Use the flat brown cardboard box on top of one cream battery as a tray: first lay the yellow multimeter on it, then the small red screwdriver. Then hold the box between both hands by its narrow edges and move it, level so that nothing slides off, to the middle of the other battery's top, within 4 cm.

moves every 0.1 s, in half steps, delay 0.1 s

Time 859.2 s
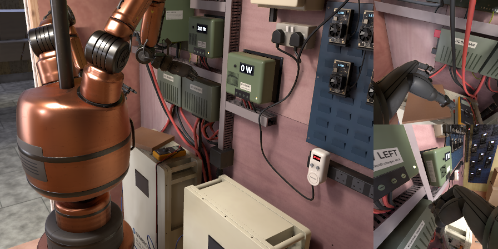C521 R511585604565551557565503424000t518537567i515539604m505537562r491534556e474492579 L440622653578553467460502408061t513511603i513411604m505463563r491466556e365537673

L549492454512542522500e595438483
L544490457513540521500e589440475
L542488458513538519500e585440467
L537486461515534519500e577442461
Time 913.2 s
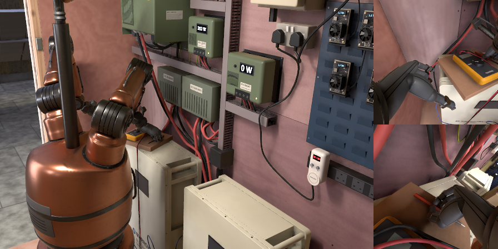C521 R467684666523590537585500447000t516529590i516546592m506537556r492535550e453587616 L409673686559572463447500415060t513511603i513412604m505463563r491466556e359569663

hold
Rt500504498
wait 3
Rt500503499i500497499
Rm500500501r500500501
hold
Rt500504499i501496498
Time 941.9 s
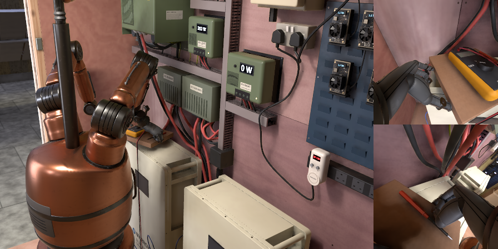C521 R470680657519592536584504446000t517537567i514545606m505536562r492534556e459579611 L425679688562568460449496414061t506509602i512409603m505463563r491466556e367577668

Ri506471485
R484494504i506470484 L517498484i507510504
R484492497501500502500 L520498481499508498500t510497501
R485492489501506502500i507470484 L524496476499512498500
R485492481504508501500 L527496473499514498500i507510504
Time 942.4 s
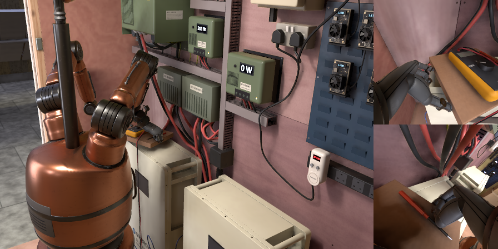C521 R470679654520592535582504443000t517537567i514544606m505536562r492534556e459578611 L426679686560568458446496416061t506510601i512409603m505463563r491466556e367577668

R485490473504510501500i507470483 L533496466499518498500
R486490464501514502500 L537496459499520496500
R488492457501518502500 L542494452499522496500i507511504
R490492451503518503500i507470483 L545494447499524498500
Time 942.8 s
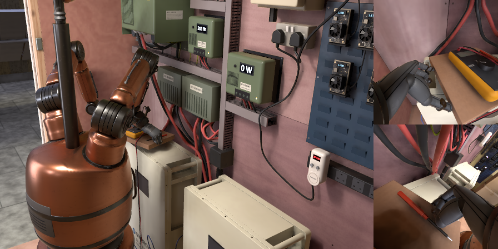C521 R470678643525592532574503433000t517537567i514543605m505536562r492534556e460575609 L431679680555568451436497423061t506510601i512410603m505463563r491466556e369577668

R495490448503516503500 L551496442499522498500i508511504
R503492449501516502500 L553496437499520498500i508512504
R509494448501514502500i507470482 L556496431499518498500
R516496446502512501500 L558496426497516497500
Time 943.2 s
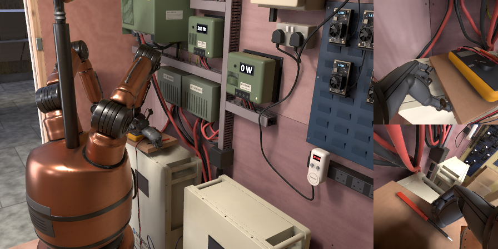C521 R474678629529592528565503424000t517537567i514542605m505536562r492534556e464571606 L439679670549568446429497430061t505510601i512410603m505463563r491466556e374577668

R524494447502508501500 L562496420497512497500
R531494447501506502500 L565494417499510498500i508513504
R533496445503506503500i507471482 L565496415499510498500e552502495
R533496445503506503500 L564496413e559504493
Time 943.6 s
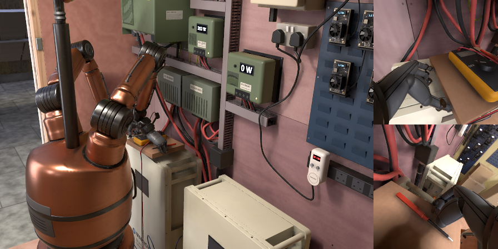C521 R482677616530592526560503420000t517537567i514542605m505536562r492534556e470567601 L448678658548568444426496433061t505510601i512410603m505463563r491466556e382577667

R535496446501506502500 L564496413499508498500i509514505
R535496446501506502500 L564496413499510498500
R535496446502506501500 L564496413
R535496446502506501500 L564496413499508498500
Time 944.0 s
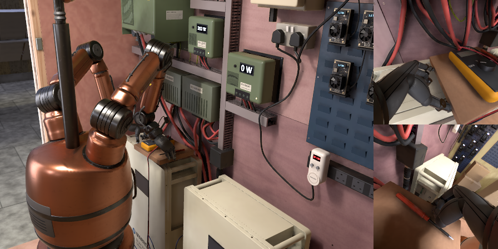C521 R492677601532592523554502416000t517537567i514543605m505536562r492534556e476564594 L460678644546568443424497435061t505510601i513410604m505463563r491466556e393577665

R535498446501506502500 L562496412499510498500
R537498446501506502500 L562494412
R537496446502504501500 L562494412499508498500i507514505
R537498446504504501500 L560496412499508498500t511496502e577506461
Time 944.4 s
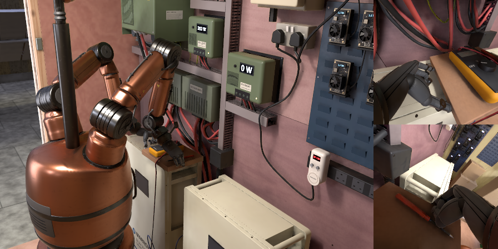C521 R503677584534592520548501412000t517537567i514543606m505536562r492534556e483562587 L472678628545568442423497437061t504511601i513411604m505463563r491466556e406578660

R537498446504504501500 L560496412499508498500i507514504
R539498447501504502500e532494455 L561496410499508498500
R539498447501502502500 L559496409t511495502
R539500447502500501500 L559496409499508498500i508511503
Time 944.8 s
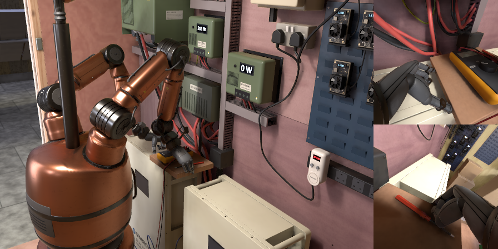C521 R512677571534592518545501410000t517537567i514544606m505536562r492534556e491560577 L482678616544568441422497437061t505512601i512414605m505463563r491466556e419579651

R539500447502500501500 L559496409i508510503
R541500448504500501500 L559496409499508498500i508509503
R539500447503500503500 L559496407
R539500447501500502500 L557496407499508498500i509508503e553506437
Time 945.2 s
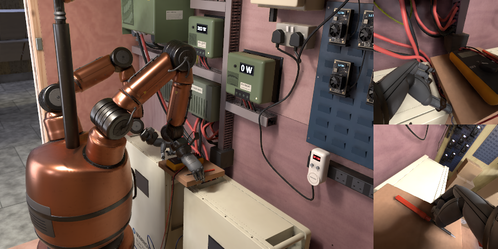C521 R522677556534592517542501409000t517537567i514544606m505536562r492534556e496560567 L493678601543568441421497439061t504512601i512413605m505463563r491466556e431581641

R538500449 L557496409e549508433
R538500449502500501500 L559494409497508497500e545510434
R539500447 L559494409i508508503
R541500448i507469482 L557494409i509508503
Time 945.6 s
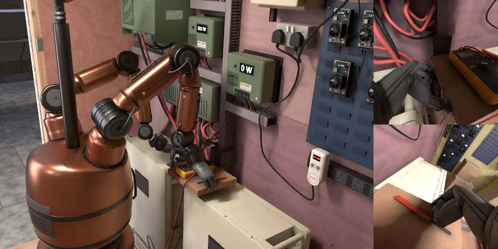C521 R534677539535592516540500408000t517537567i514544606m505536562r492534556e500560556 L505679585542568440420496440060t504511601i513412604m505463563r491466556e439582628

R538502449503500503500 L557494409499506498500
R538502451 L556494410
R539502455 L557494415499506498500
R537504459501498502500 L555494421
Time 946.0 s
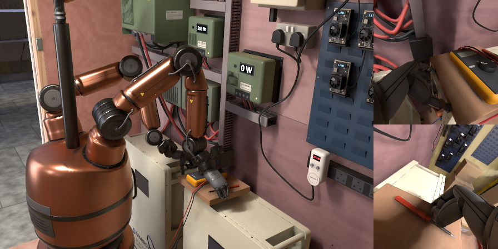C521 R544677525535592515539501408000t517537567i514544606m505536562r492534556e503561548 L516679571541568439419496441060t504510601i513412604m505463563r491466556e445585615

R537504467501500502500 L554494426i509508503
R537506476 L551496434
R535506481 L551496440
R533508487 L550496446499506498500
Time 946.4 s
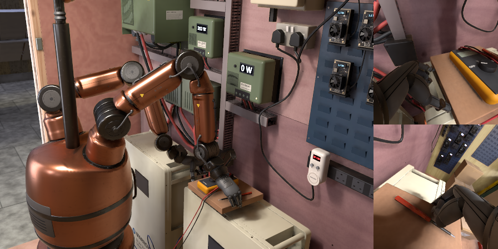C521 R552677516536592515537500407000t517537567i514544606m505536562r492534556e505564544 L524680562541568439419496441060t503510601i513411604m505463563r491466556e449589606

R533508493 L548496452
R534508498 L547496456
R529510500 L542500456
R524512503 L539502460499504496500
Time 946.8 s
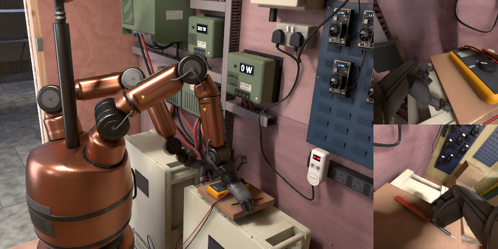C521 R561679511536592514537500407000t517537567i514544606m505536562r492534556e508567542 L533681557540568439419496442060t503509601i513411604m505463563r491466556e451594599

R519516506 L532502464i508509503
R514518510 L524504468499504496500
R506518514 L519506472
R499518516 L514506475499504496500
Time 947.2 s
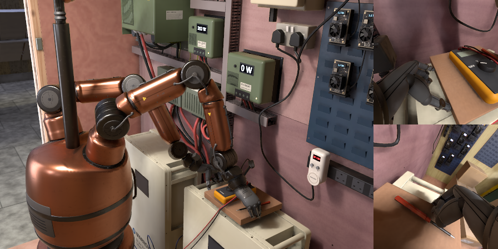C521 R566681508536592514538500407000t517537567i514544606m505536562r492534556e510571542 L538684555541568439419498442060t503509601i513410603m505463563r491466556e452599595

R496516520 L509506476499504496500i508510503
R494516521 L507506477
R494514521 L504504478499502496500
R493510523 L504504478
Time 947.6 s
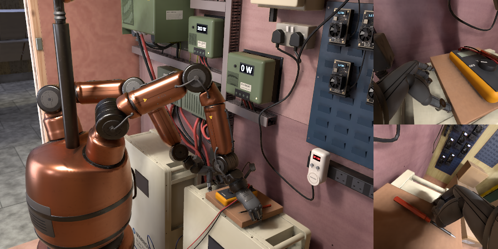C521 R566684508536592514538500407000t517537567i514544606m505536562r492534556e511574541 L538685555543567440419499442061t505511601i514411604m505463563r491466556e452601595

hold
R491506522 L505504476501504498500i507509503
Li506509503
hold
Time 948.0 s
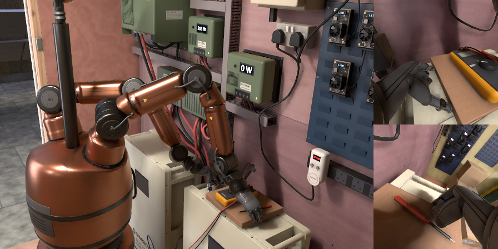C521 R566684508536592514537500407000t517537567i514544606m505536562r492534556e511574541 L538685555543567440419500442061t505511601i514411604m505463563r491466556e452601595

hold
hold
hold
hold
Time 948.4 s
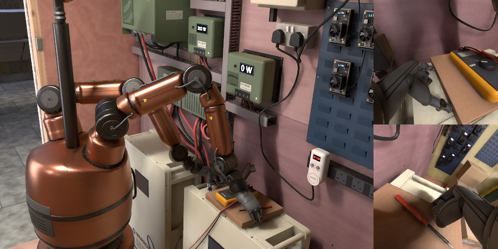C521 R566684508536592514537500407000t517537567i514545606m505536562r492534556e511574541 L538685555543567440419500442062t505511601i514411604m505463563r491466556e452601595

Li505509503
hold
hold
hold
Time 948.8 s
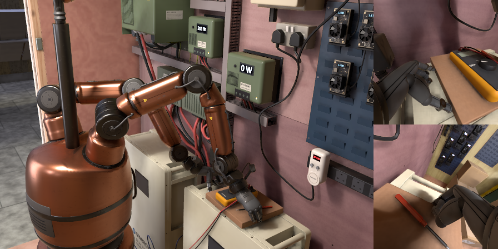C521 R566684508536592514537500407000t517537567i514545606m505536562r492534556e511574541 L538685555543567440418500442062t505511601i513411604m505463563r491466556e452601595

Li505509503
hold
hold
Li505509503
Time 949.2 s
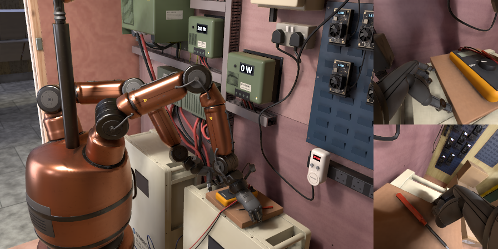C521 R566684508536592514537500407000t517537567i514545606m505536562r492534556e511574541 L538685555543567440418500442062t505511601i513411604m505463563r491466556e452601595

hold
hold
hold
hold
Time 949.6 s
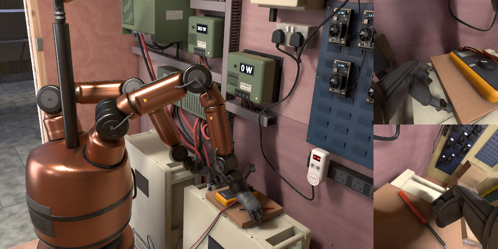C521 R566684508536592514537500407000t517537567i514545606m505536562r492534556e511574541 L538685555543567440418500442062t505511601i513411604m505463563r491466556e452601595

hold
Li505509503
hold
hold
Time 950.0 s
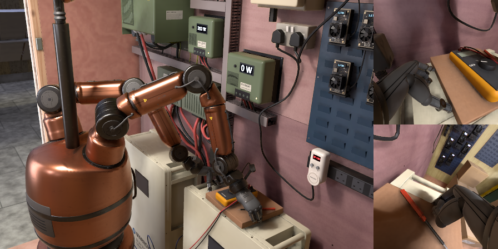C521 R566684508536592514537500407000t517537567i514545606m505536562r492534556e511574541 L538685555543567440418500442062t505511601i513411604m505463563r491466556e452601595

hold
hold
hold
hold
